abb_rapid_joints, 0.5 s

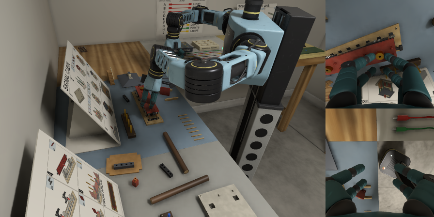R joints 79 58 -78 130 -93 95 44, 364 -178 100, 0 0 -100, -89 -46 0, 57, tips 19 -37 119, 19 36 119, -19 36 119, -19 -36 119. L joints 96 59 -104 127 -106 78 167, 428 199 68, 23 3 -97, -13 99 0, 17, tips 19 16 131, 19 -17 131, -19 -16 131, -19 16 131. Torso joints 681. Base. Camera 282 959 588, 8 -81 -58, -99 -13 4
T_ROB_R: MoveAbsJ [79.4,58.3,-78.5,130.1,-92.9,95.4,43.7], vmax, fine, tool0;
T_ROB_R: g_MoveTo 56.7;
T_ROB_R: Set_thumb [18.6,-36.7,118.9];
T_ROB_R: Set_index [18.6,36.2,119.1];
T_ROB_R: Set_middle [-18.6,36.2,119.2];
T_ROB_R: Set_ring [-18.6,-36.2,118.9];
T_ROB_L: MoveAbsJ [96.3,59.4,-103.7,126.9,-105.6,78.3,166.8], vmax, fine, tool0;
T_ROB_L: g_MoveTo 16.8;
T_ROB_L: Set_thumb [18.9,16.2,130.9];
T_ROB_L: Set_index [18.6,-16.8,130.8];
T_ROB_L: Set_middle [-18.6,-15.6,131.2];
T_ROB_L: Set_ring [-18.6,16.0,130.9];
Set_torso [680.7];
Set_base [0.0,0.0,0.0];

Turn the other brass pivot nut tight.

T_ROB_R: MoveAbsJ [79.0,58.3,-78.9,130.1,-93.5,95.0,43.6], vmax, fine, tool0;
T_ROB_R: g_MoveTo 56.6;
T_ROB_R: Set_thumb [18.6,-36.2,118.8];
T_ROB_R: Set_index [18.6,36.7,118.8];
T_ROB_R: Set_middle [-18.6,36.6,118.7];
T_ROB_R: Set_ring [-18.6,-36.5,118.7];
T_ROB_L: MoveAbsJ [94.8,63.4,-103.2,126.1,-100.3,69.9,120.5], vmax, fine, tool0;
T_ROB_L: g_MoveTo 0.0;
T_ROB_L: Set_thumb [19.0,8.8,127.8];
T_ROB_L: Set_index [18.6,-5.1,125.8];
T_ROB_L: Set_middle [-18.6,-3.4,125.9];
T_ROB_L: Set_ring [-18.6,3.9,125.9];
Set_torso [684.6];
Set_base [0.2,0.0,0.0];
